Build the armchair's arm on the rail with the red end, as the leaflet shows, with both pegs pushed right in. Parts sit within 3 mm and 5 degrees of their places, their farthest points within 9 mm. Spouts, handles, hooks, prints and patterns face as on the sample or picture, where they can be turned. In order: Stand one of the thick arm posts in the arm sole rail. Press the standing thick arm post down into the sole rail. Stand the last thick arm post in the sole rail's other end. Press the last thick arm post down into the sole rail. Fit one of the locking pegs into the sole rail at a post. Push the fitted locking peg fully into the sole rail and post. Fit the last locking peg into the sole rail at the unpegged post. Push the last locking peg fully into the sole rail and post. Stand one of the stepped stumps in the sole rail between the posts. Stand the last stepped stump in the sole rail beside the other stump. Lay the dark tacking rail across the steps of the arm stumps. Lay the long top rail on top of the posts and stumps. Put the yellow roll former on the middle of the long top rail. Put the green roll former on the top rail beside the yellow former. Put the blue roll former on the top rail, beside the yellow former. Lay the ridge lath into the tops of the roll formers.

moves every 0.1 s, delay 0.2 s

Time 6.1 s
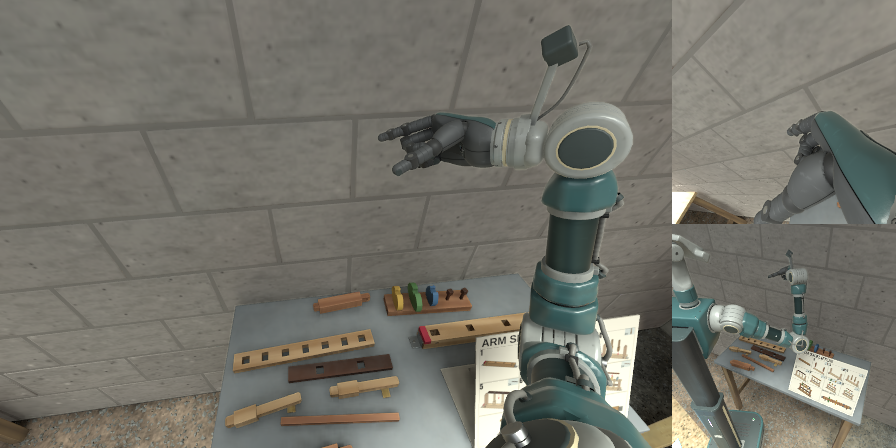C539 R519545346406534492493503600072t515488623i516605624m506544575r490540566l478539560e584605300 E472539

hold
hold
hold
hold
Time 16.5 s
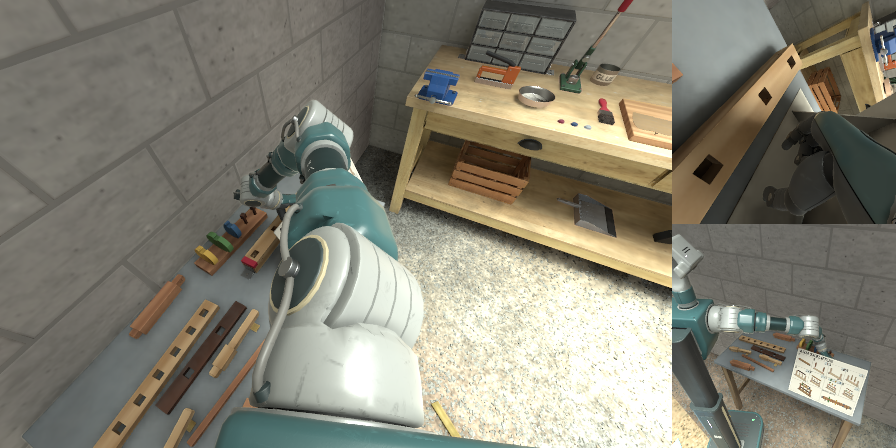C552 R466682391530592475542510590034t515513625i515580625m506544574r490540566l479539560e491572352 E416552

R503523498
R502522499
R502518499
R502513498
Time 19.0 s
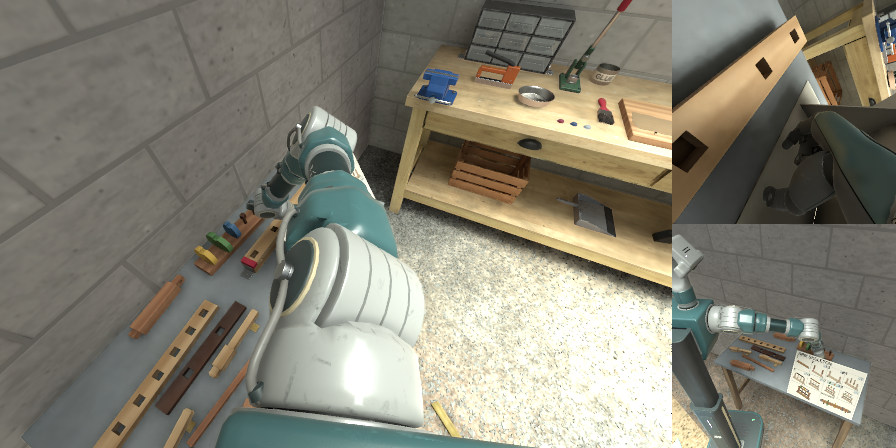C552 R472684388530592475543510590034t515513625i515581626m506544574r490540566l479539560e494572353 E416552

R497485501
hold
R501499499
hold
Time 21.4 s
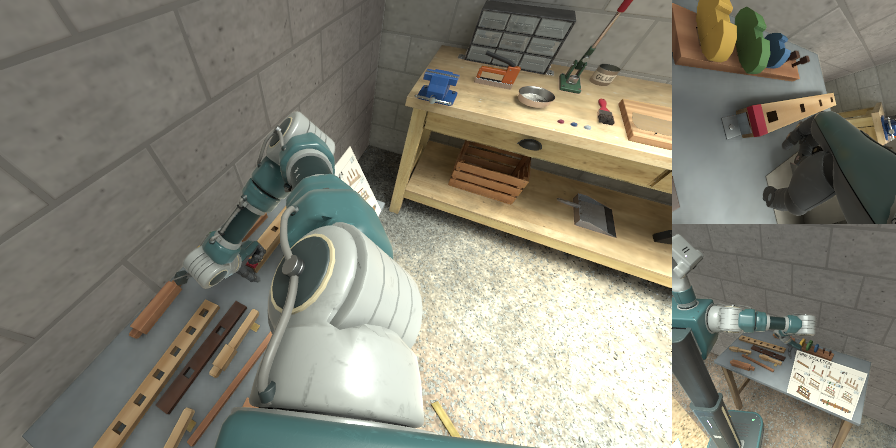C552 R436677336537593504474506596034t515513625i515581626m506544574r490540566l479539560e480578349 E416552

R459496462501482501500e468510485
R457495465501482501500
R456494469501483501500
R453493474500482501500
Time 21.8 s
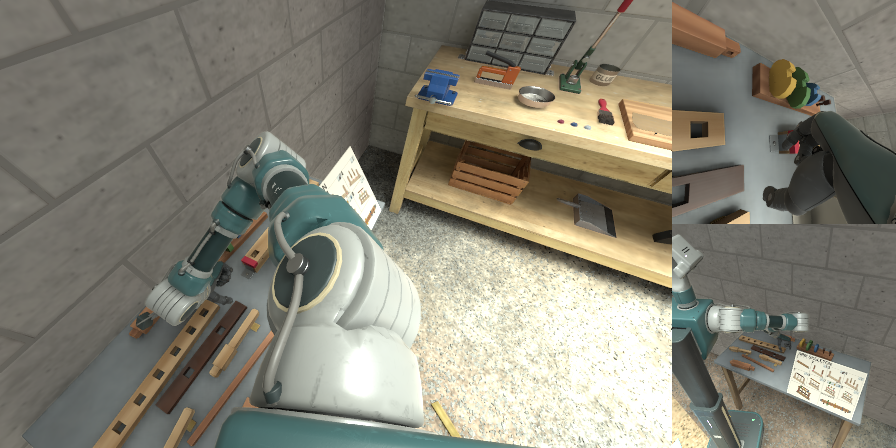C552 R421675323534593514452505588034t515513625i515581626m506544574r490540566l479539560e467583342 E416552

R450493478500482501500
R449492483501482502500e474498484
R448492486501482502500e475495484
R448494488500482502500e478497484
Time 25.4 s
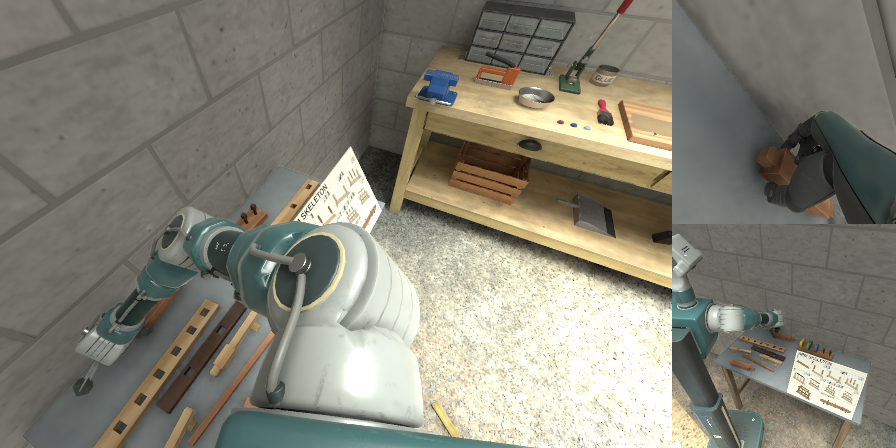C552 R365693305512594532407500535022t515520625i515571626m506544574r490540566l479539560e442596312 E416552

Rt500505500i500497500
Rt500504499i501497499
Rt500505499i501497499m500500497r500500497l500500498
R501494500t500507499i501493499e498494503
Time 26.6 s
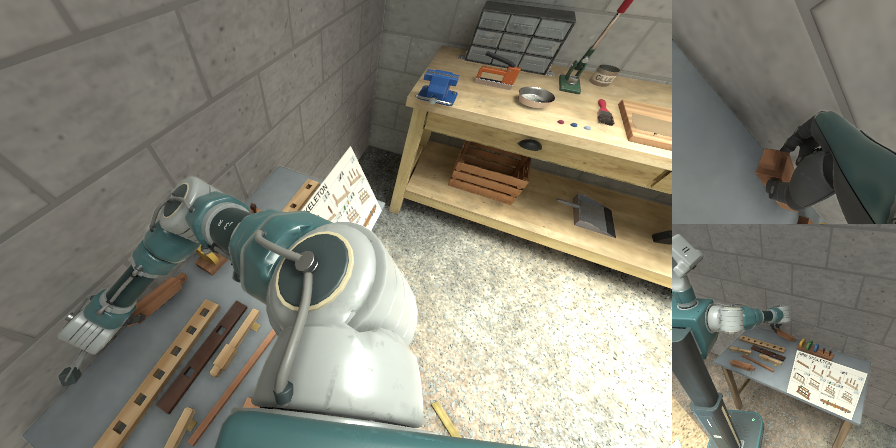C552 R368675312514592536406500535019t515522625i515568626m506544569r490541561l479540555e444586323 E416552

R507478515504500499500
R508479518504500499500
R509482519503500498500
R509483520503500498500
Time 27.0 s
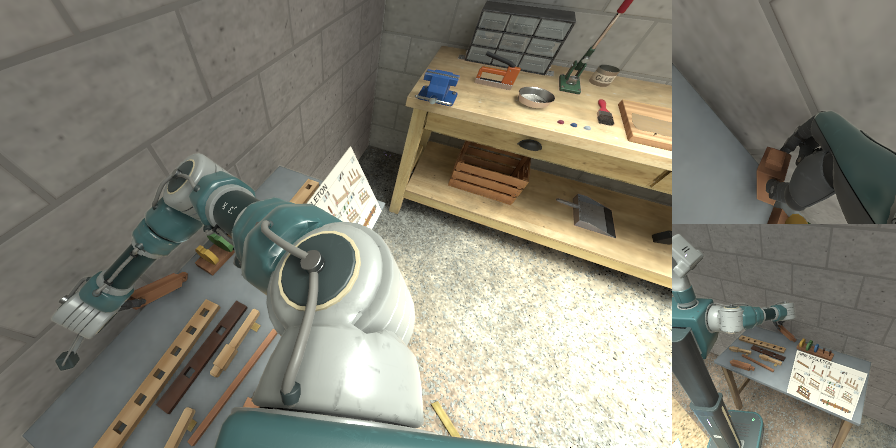C552 R371666319515590541406500535019t515522625i515568626m506544569r490541561l479540555e447580329 E416552

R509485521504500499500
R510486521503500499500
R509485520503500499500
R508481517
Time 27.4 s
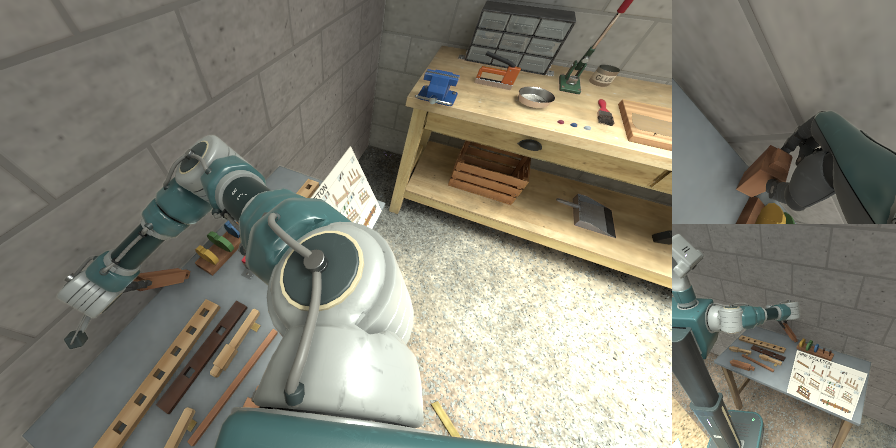C552 R374661328517588545406500535019t515522625i515568626m506544569r490541561l479540555e452576335 E416552

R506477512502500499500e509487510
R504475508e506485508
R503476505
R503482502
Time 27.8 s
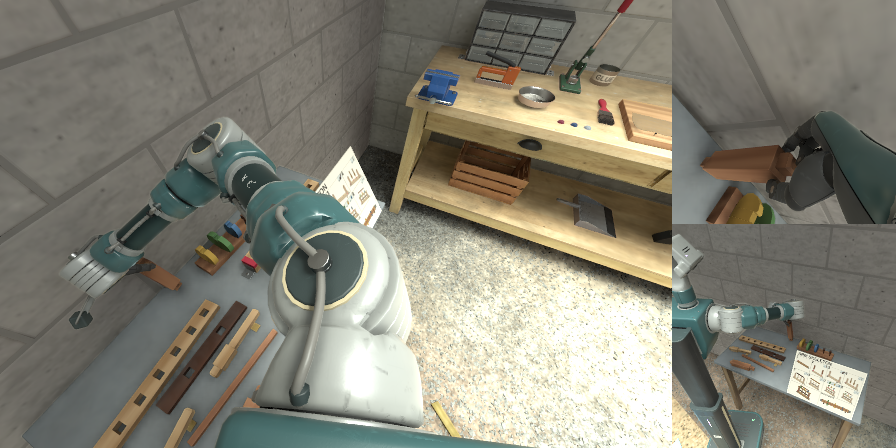C552 R376652334517587547406500535019t515522625i515568626m506544569r490541561l479540555e455570339 E416552

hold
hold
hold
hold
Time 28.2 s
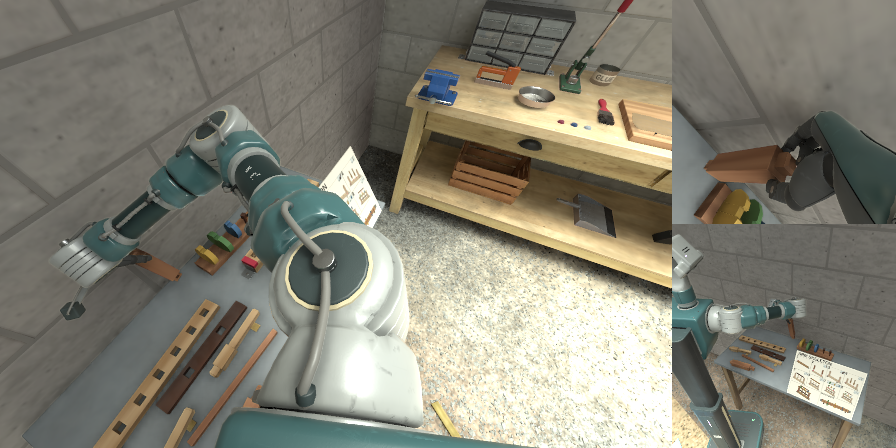C552 R376648335518587547406500535019t515522625i515568626m506544569r490541561l479540555e457568341 E416552

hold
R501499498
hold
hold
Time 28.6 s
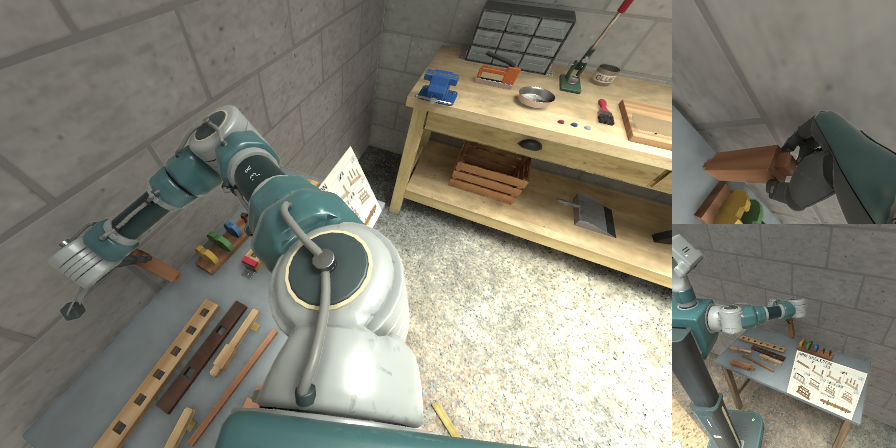C552 R376648335518587547406500535019t515522625i515568626m506544569r490541561l479540555e457569340 E416552

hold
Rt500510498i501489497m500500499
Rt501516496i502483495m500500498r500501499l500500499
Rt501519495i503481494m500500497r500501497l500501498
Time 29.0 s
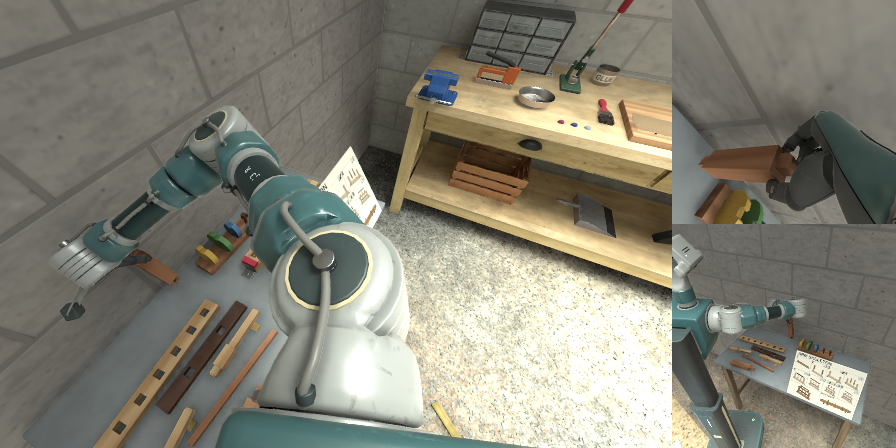C552 R376648335518587547406500535019t515522625i515568626m506544569r490541561l479540555e457569340 E416552

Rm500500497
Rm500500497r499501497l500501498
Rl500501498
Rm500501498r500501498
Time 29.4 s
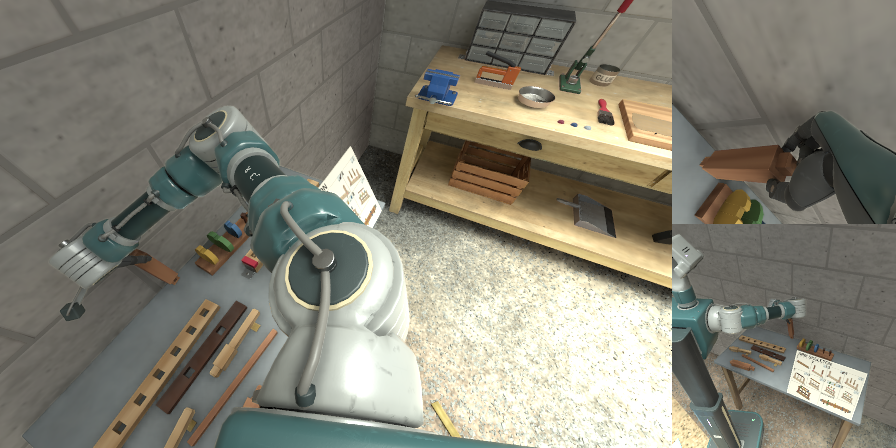C552 R376648335518587547406500535018t516523624i515567626m506544565r490542558l478541553e457569340 E416552

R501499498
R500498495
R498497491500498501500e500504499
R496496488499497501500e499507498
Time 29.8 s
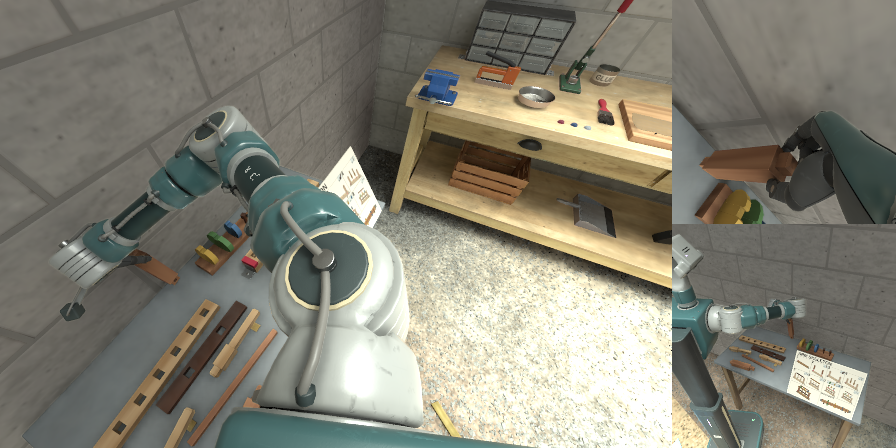C552 R376648334517587547406500535018t516523624i515567626m506545563r490543556l478542551e456569340 E416552

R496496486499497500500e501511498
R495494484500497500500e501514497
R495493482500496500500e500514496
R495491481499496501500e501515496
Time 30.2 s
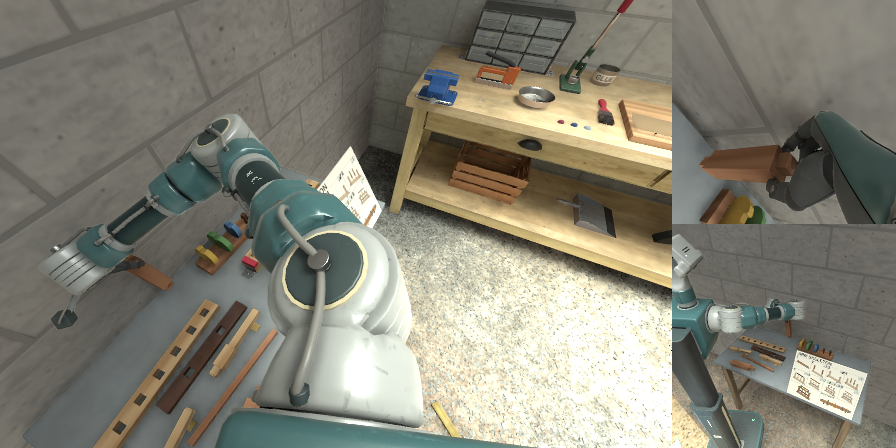C552 R374646329515587547405500531018t516523624i515567626m506545563r490543556l478542551e457573339 E416552

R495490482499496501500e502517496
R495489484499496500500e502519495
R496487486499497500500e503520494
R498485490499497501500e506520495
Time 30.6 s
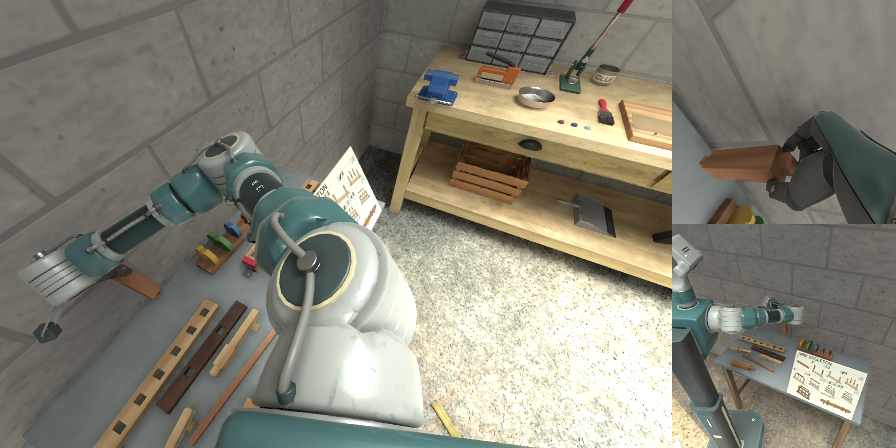C552 R371642320511588546403500524018t516523624i515567626m506545563r490543556l478542551e457580338 E416552

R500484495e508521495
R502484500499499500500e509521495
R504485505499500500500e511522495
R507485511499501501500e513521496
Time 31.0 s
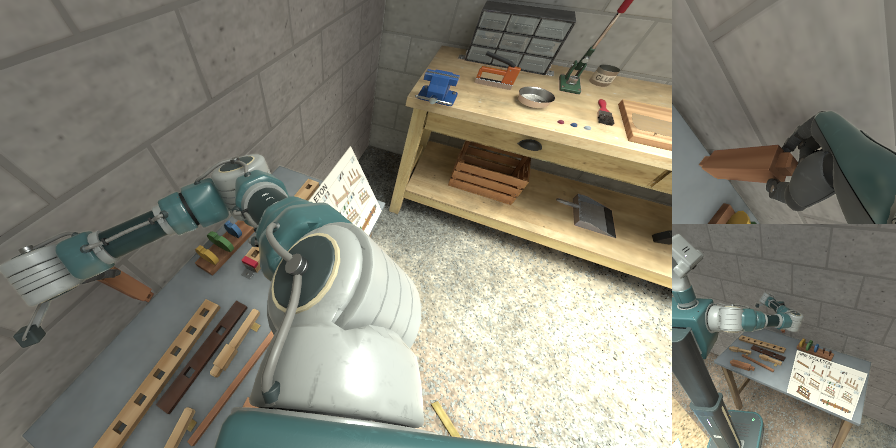C552 R370636319510589545402500521018t516523624i515567626m506545563r490543556l478542551e461589336 E416552

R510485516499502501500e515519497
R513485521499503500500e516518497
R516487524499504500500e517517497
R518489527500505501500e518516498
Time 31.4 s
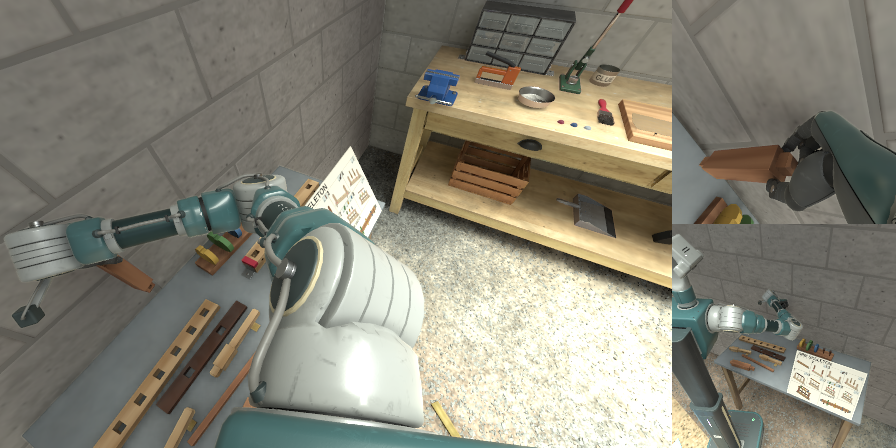C552 R374629327510590543403500525018t516523624i515567626m506545563r490543556l478542551e467598334 E416552

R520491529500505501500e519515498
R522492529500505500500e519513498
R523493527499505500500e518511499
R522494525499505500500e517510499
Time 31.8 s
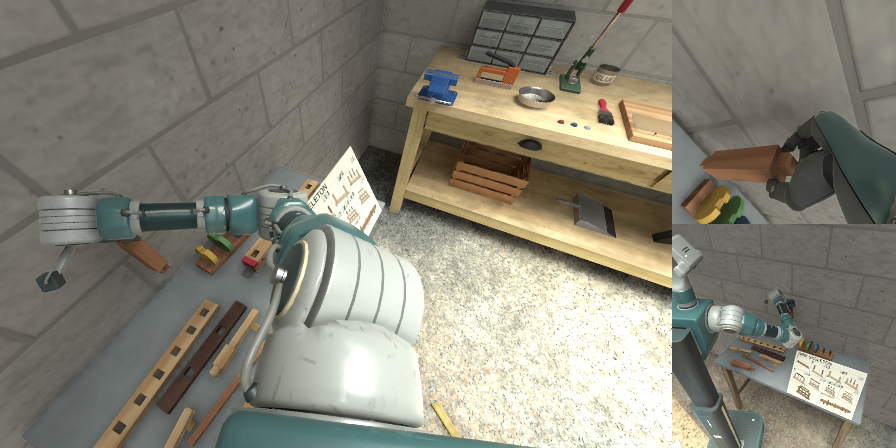C552 R382626339512590541405499531018t516523624i515567626m506545563r490543556l478542551e476604333 E416552

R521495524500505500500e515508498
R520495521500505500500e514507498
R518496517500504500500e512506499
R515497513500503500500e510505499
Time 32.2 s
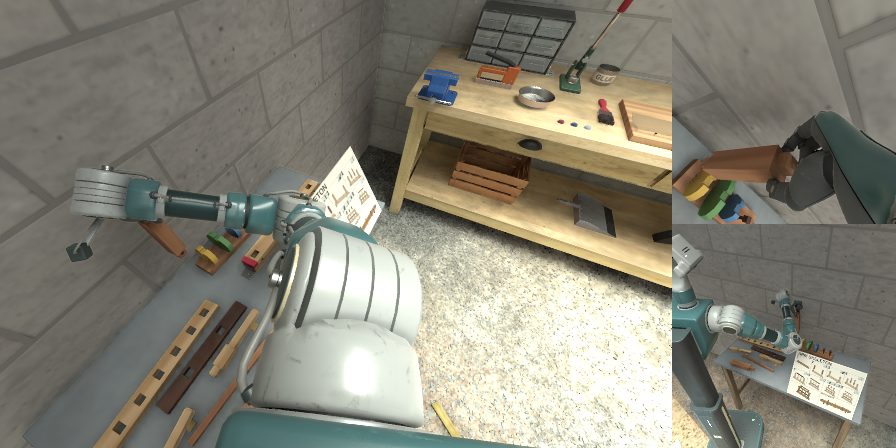C552 R391624351515591539408499538018t515523624i515567626m506545563r490543556l478542551e482608333 E416552

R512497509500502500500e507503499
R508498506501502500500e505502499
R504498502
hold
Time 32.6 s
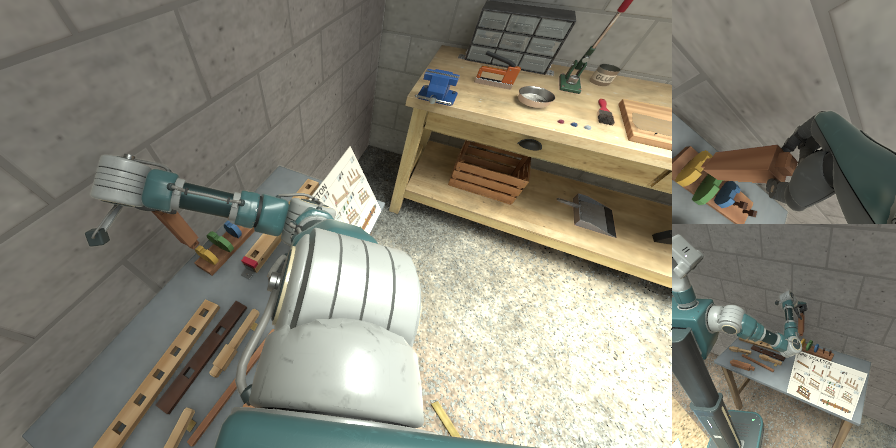C552 R395624355516591539409499541018t515523624i515567626m506545563r490543556l478542551e486610332 E416552

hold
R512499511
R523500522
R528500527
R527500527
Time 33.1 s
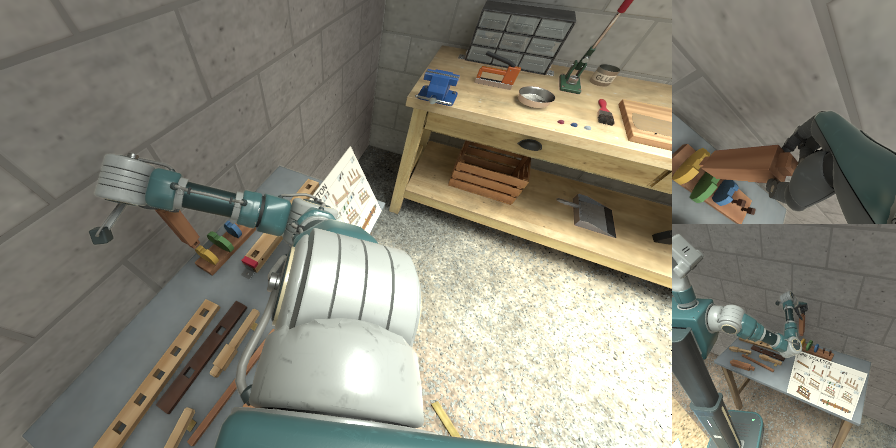C552 R399624359516591539409499541018t516523624i515567626m506545563r490543556l478542551e492609335 E416552

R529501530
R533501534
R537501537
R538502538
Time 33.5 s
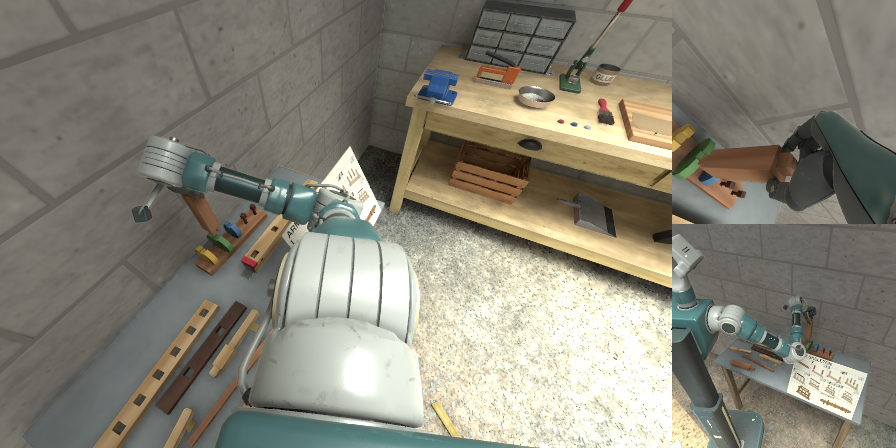C552 R410625372516591539409499541018t515523624i515567626m506545563r490543556l478542551e504606337 E416552

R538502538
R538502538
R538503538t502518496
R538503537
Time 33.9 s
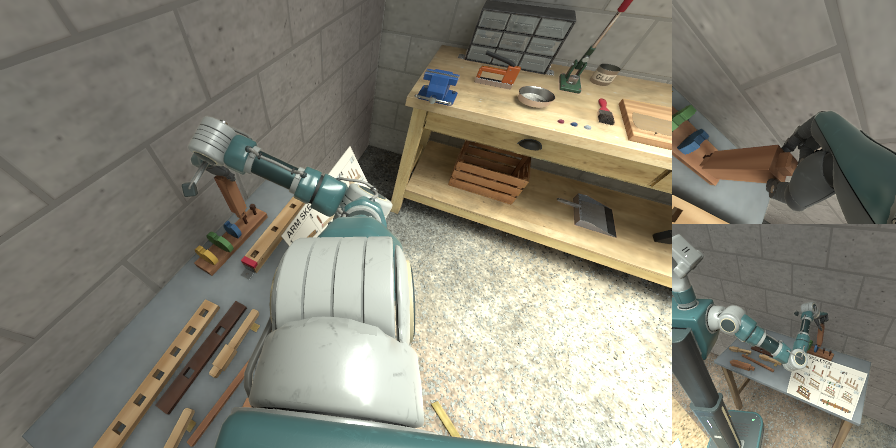C552 R425626390516591539409498541018t515523624i515567626m506545563r490543556l478542551e516605337 E416552

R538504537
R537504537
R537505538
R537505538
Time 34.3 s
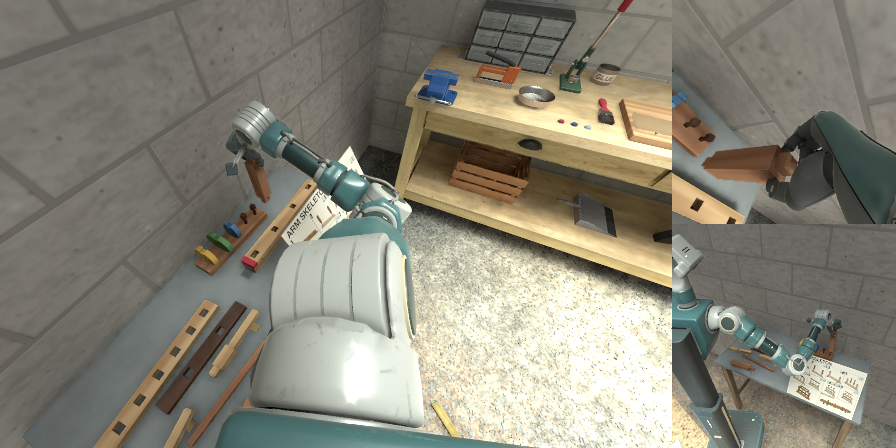C552 R441628407516591539409498541018t516523624i515567625m506545563r490543556l478542551e523604336 E416552

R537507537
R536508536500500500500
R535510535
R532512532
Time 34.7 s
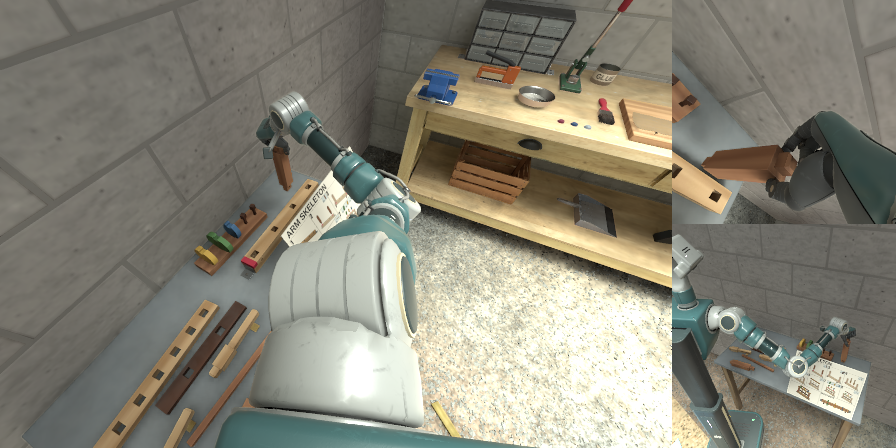C552 R457631425516591538409498541018t516523624i515567625m506545563r490543556l478542551e525601337 E416552

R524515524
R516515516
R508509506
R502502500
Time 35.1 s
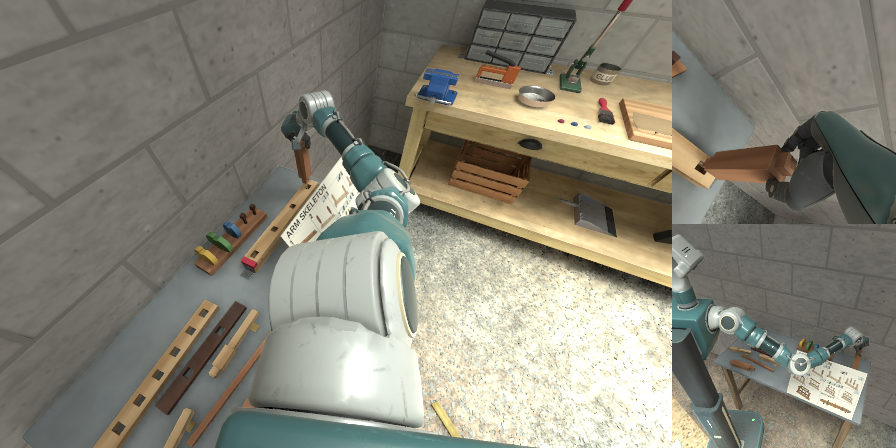C552 R469638439516591538409498542018t516523624i515567625m506545563r490543556l478542551e523598340 E416552

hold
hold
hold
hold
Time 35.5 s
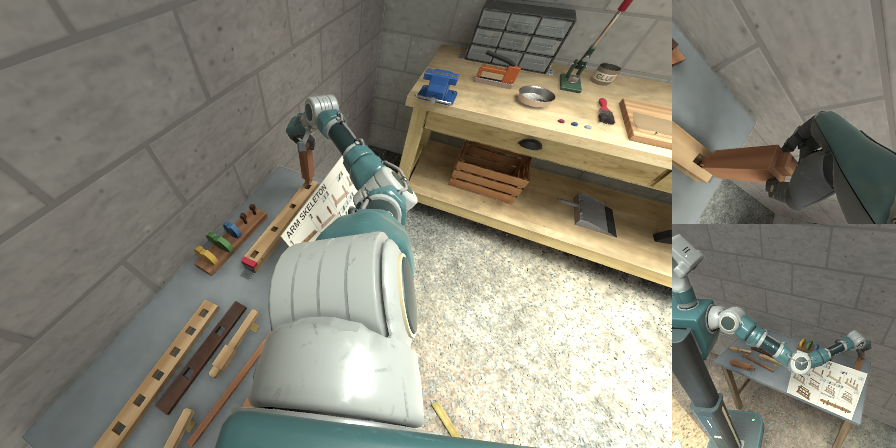C552 R470639440516591539409498542018t516523624i515567625m506545563r490543556l478542551e523598340 E416552

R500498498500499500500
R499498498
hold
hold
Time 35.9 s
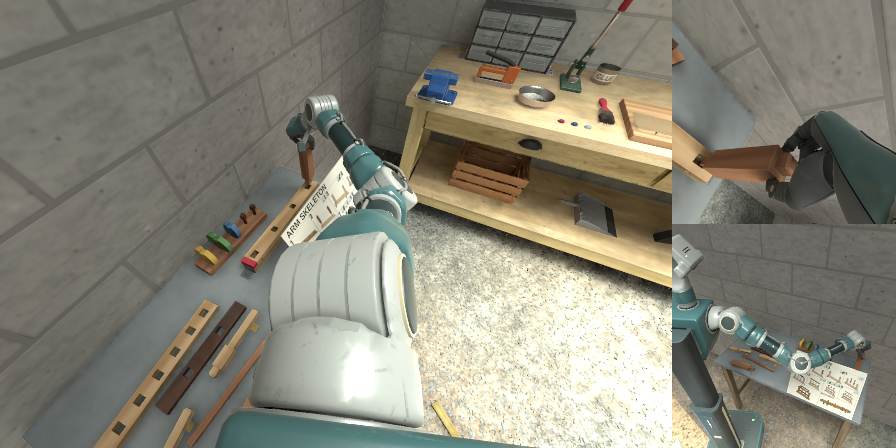C552 R470639440516591539409498541018t516523624i515567625m506545563r490543556l478542551e522598340 E416552

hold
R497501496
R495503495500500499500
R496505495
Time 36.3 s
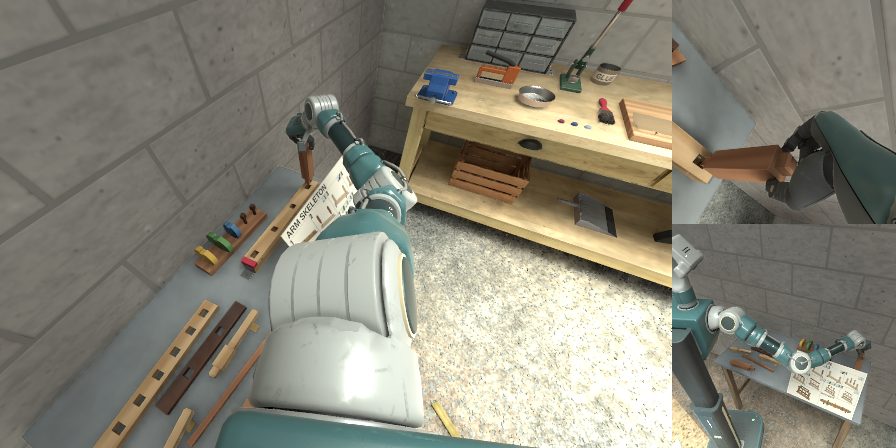C552 R469639439516591539409498541018t516523624i515567625m506545563r490543556l478542551e522598340 E416552

R498506497
R500506497
R500506498
R500506498
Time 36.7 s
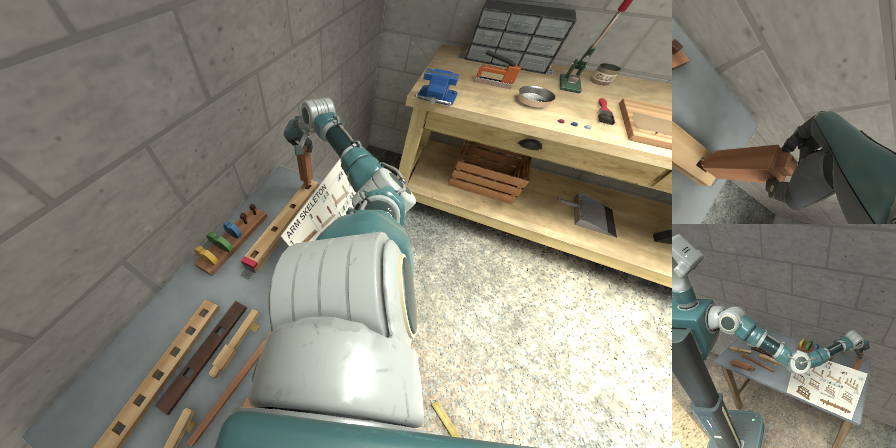C552 R468642439517591539409499541018t516523624i515567625m506545563r490543556l478542551e522599339 E416552

R500505498
R500503498
hold
hold
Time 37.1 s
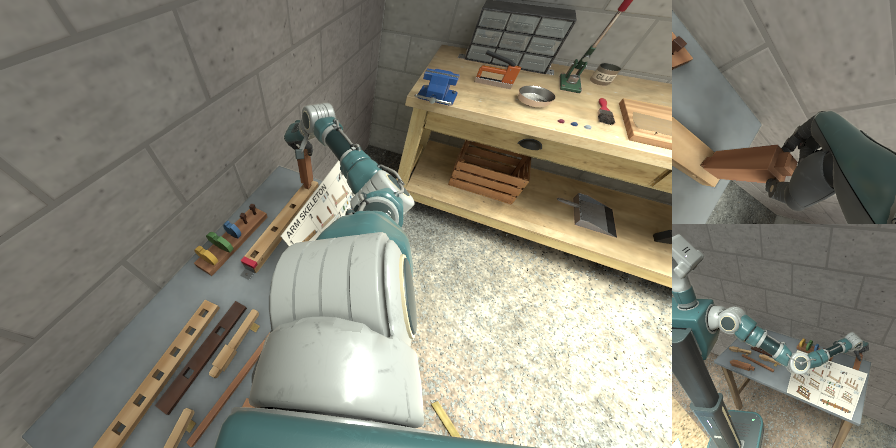C552 R468644439516591539409499541018t516523624i515567625m506545563r490543556l478542551e521600339 E416552

R502504501497500501500t502527492i504473490
R503509504496500502500t502532490i505469487
R503513503
R502516499498500500500t505532490i506469487
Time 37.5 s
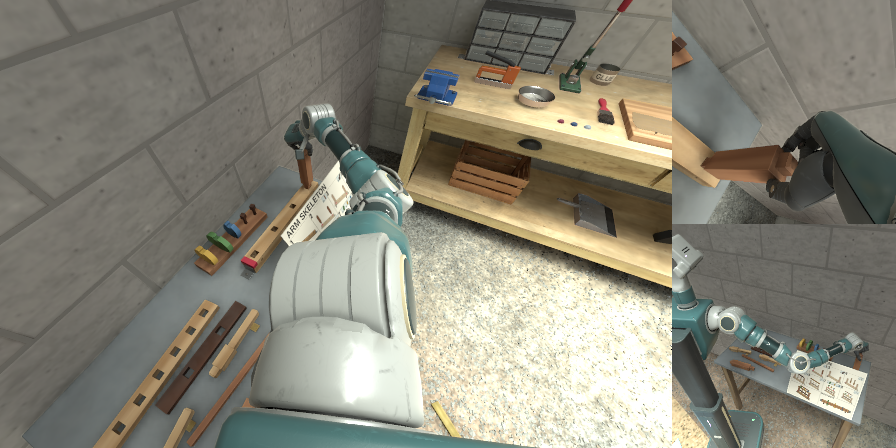C552 R468645440515592537409499541018t515523624i515567625m506545563r490543556l478542551e519599341 E416552

R502520498
R502520498
hold
hold
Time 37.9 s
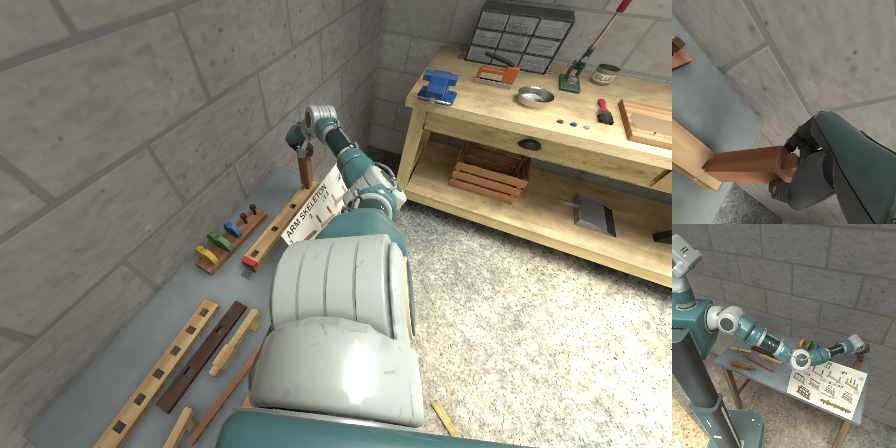C552 R468648442514592536409498541018t512523624i515566625m506545563r490543556l478542551e516599342 E416552

Rt508533489
hold
Rt506525493i504477492
R501505497t502509499i501492498
R500500498t500499500i500501500
R500499499t500499500i500501500
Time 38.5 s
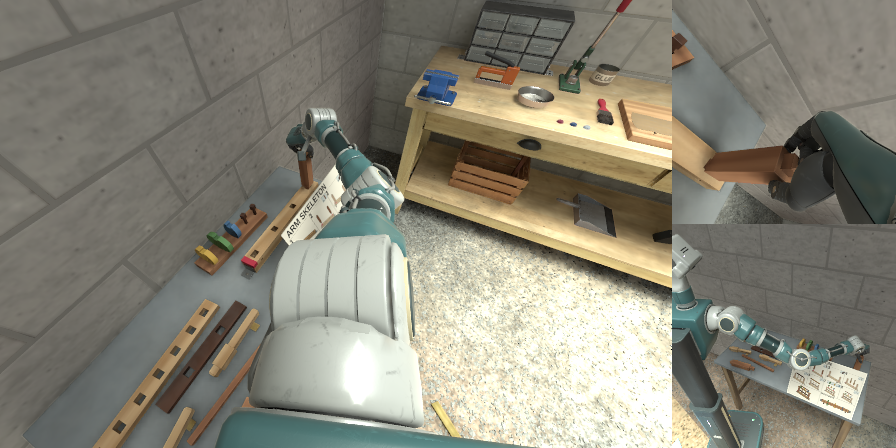C552 R468649441515592535409499541019t512522624i515566625m506545563r490543556l478542551e516599342 E416552

Rt500498500i500501500
R500498497t500498500i500502500
R500497497t500495500i500506500m500500502r500499501l500499501
R500491498t502494500i501510500m500499505r500500503l500500503
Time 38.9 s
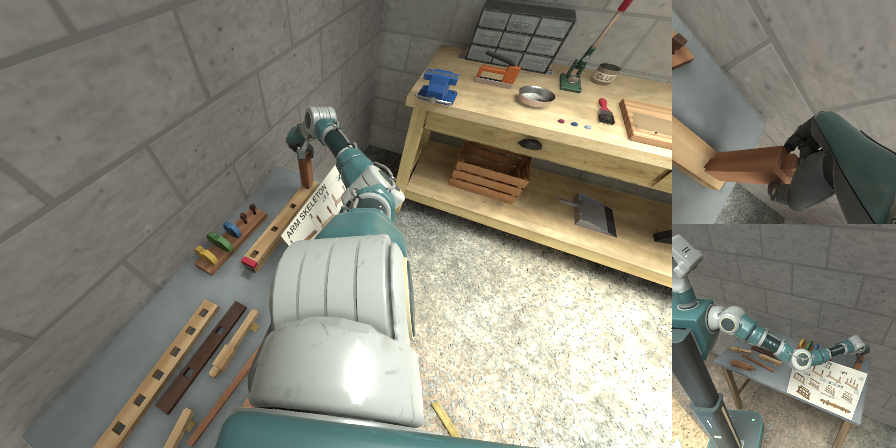C552 R468649441515593535409499541022t512520625i515569625m506545563r490543556l478542551e517598341 E416552

R500484498t502496500i500508500m500500506r500499504l500499504
R500475498t502499500m500500506r500497504
R501471498i500501500m500500506r500498506l501497504
R501472498m500499505l501498503
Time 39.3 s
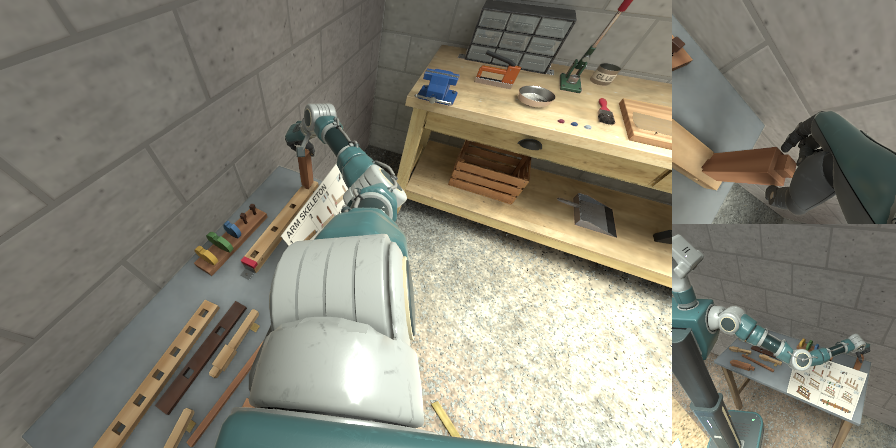C552 R468643441515593535409499541032t514515625i515578625m506545569r490541560l478541555e519597341 E416552

R500477498t501500500l501499503
R500487499r500500502
R500496498l500500502
hold
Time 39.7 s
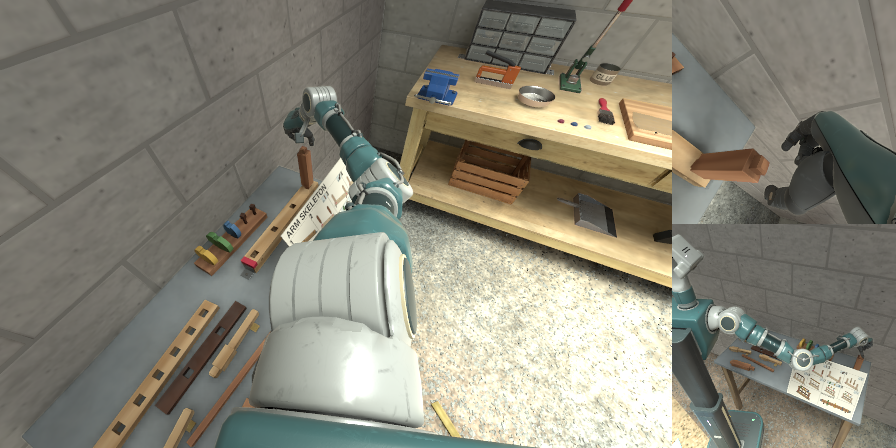C552 R468634441515593535409499541031t515515625i515578625m506544574r490540565l479539558e520594343 E416552

hold
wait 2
R509502492499500501500
R518505487498500501500
R519509487
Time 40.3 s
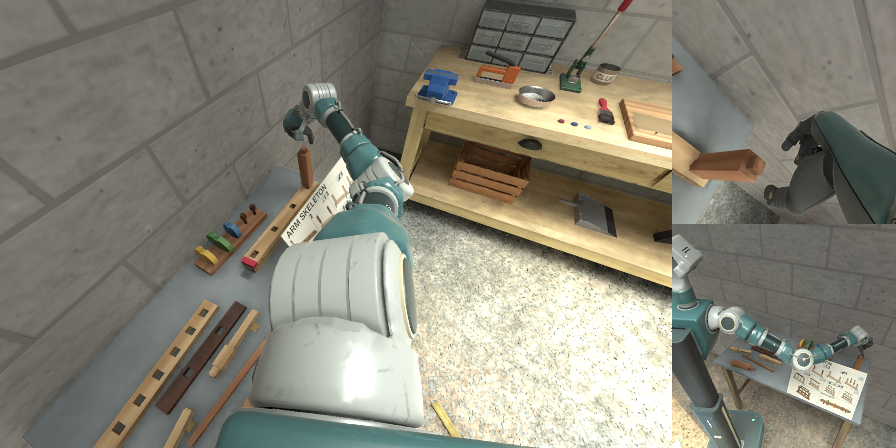C552 R468634440515593535409499541031t515515625i515578625m506544574r490540566l479539560e522595342 E416552

R513512490499500500500
R507513493499500500500
R503512495
R502514496499500500500
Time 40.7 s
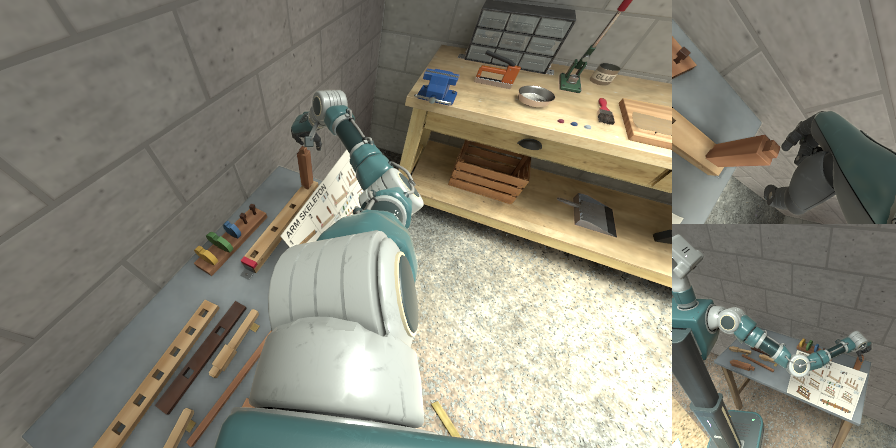C552 R475638436514594532409499541031t515515625i515578625m506544574r490540566l479539560e526599338 E416552

R502518497
R503522498
R503524498i503497501
R502520498i503495501
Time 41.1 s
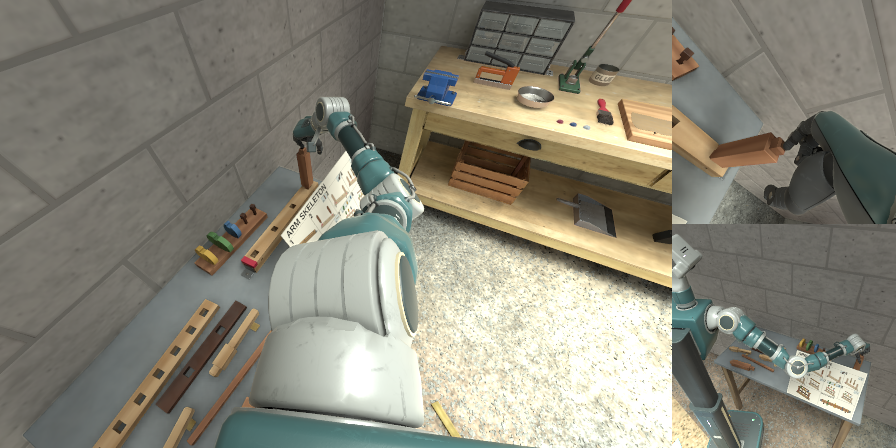C552 R475640437512593534409497541033t515515625i513582625m506544574r490540566l479539560e525601339 E416552

Ri504494501
Ri504494501
Ri504493501
Ri504493501
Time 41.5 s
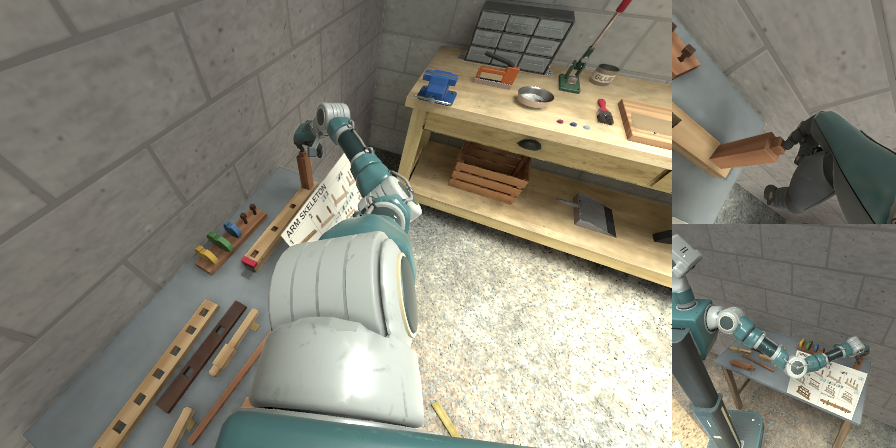C552 R475643437511593534409496541033t515515625i513581625m506544574r490540566l479539560e525601338 E416552

Ri504492501
R503511497
R503504497i504493500
R503495498i504494500
R502485498
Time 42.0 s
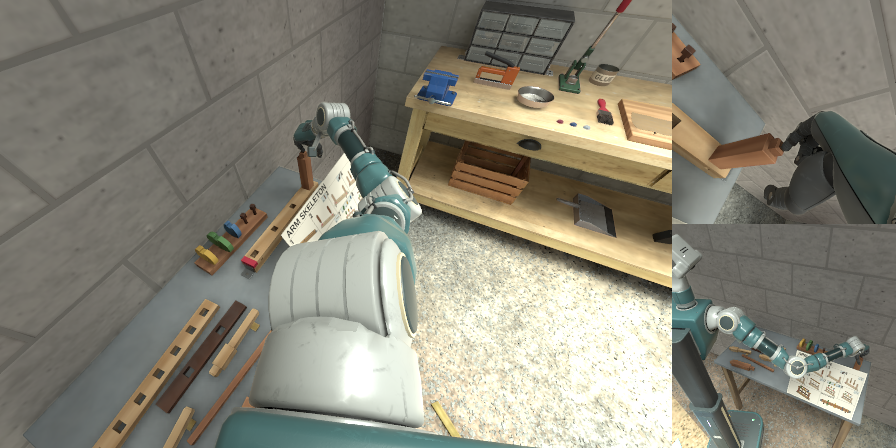C552 R475642436512594533409497541030t515515625i516575626m506544574r490540566l479539560e525601338 E416552

R500474498i501498500
R500461497i498504500
R500455497i497505500
R500458498
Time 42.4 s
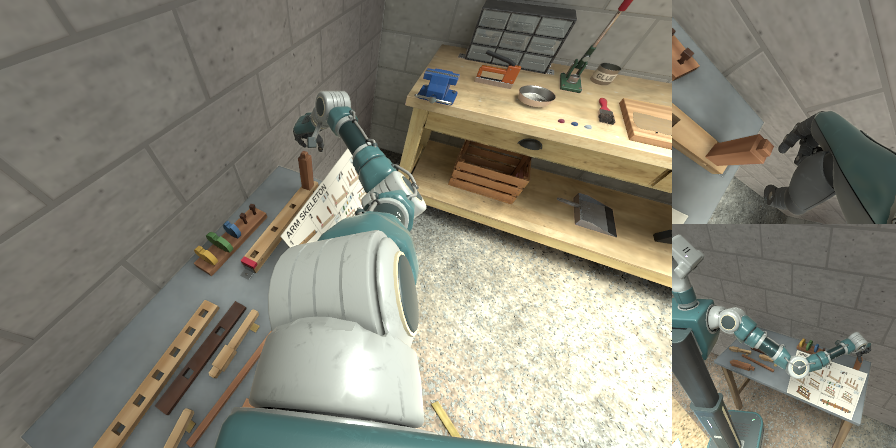C552 R476632435513594532409499541028t515515625i518573626m506544574r490540566l479539560e527598338 E416552

R500466499
R500480499
hold
hold
